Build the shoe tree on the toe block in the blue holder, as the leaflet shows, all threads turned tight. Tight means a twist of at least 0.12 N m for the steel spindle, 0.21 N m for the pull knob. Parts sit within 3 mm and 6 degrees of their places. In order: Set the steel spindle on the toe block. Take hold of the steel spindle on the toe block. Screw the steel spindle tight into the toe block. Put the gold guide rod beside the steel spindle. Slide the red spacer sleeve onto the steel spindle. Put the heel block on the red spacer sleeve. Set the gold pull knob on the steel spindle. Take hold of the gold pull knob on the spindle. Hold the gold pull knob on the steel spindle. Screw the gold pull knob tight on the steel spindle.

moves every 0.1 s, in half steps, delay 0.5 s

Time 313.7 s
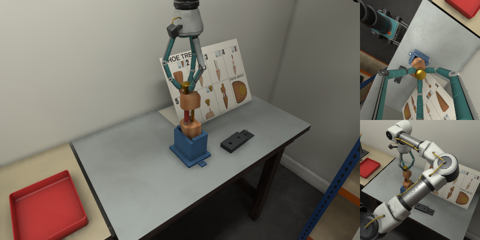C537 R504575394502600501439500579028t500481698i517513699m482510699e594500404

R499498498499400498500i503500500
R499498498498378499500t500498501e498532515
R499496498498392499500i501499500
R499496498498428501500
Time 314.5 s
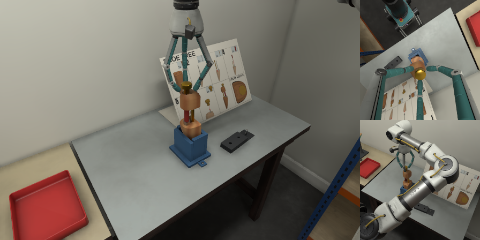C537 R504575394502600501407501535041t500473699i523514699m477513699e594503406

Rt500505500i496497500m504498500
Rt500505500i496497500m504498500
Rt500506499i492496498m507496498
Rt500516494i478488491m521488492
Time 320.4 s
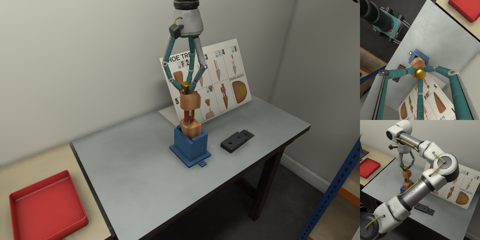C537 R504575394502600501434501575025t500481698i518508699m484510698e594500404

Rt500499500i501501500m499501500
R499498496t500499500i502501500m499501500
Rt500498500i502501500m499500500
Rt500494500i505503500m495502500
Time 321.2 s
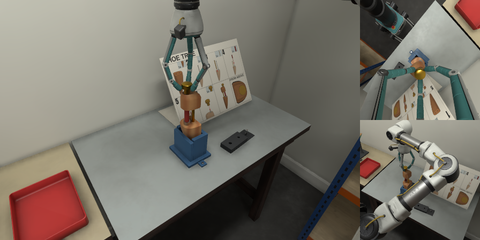C537 R504575394502600501426501567030t500479699i520510699m482512699e594501405

R499498498
hold
hold
R499482498t500494500i505503500m495503500
R501462496t500492500i507504500m493504500
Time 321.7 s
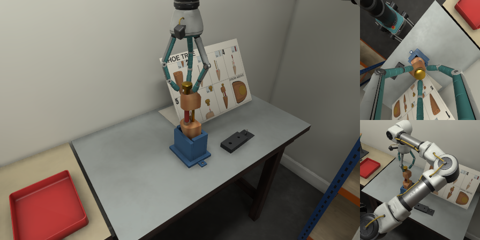C537 R504575394502600501426501567044t500472700i524514699m476514699e594501405

R505434488
R510418478
R520418463501500502500
R527428452499500502500
R528446454
R523460464
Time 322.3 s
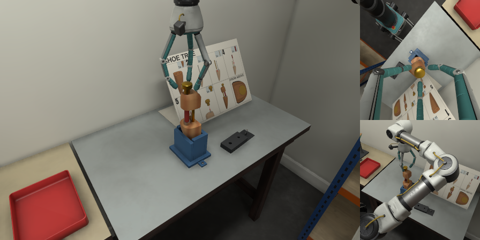C537 R504572394501600501426501567056t500465700i530517699m471517699e594501405

R512476478
hold
hold
hold
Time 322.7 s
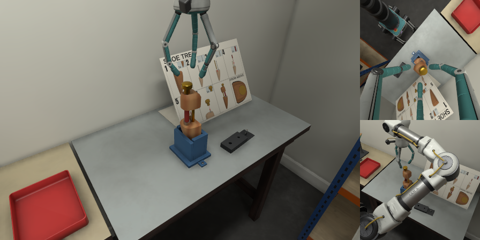C537 R507560389500600501426500567059t500464700i531518699m469518699e597496402

hold
hold
hold
hold
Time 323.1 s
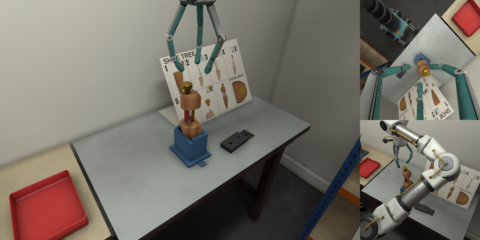C537 R509557385500600500426500567059t500464700i531518699m469518699e599494401

hold
hold
hold
hold
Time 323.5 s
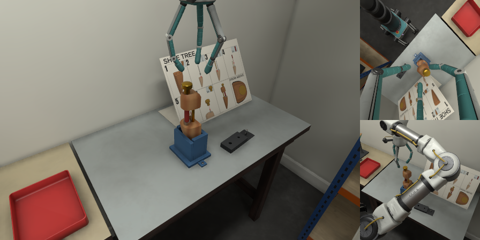C537 R509556385500600500426500567059t500464700i531518699m469518699e599494401

hold
hold
hold
hold
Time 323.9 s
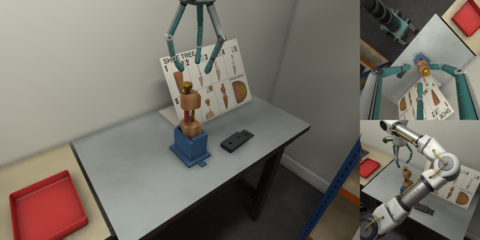C537 R509557385500600500426500567059t500464700i531518699m469518699e599494401

done
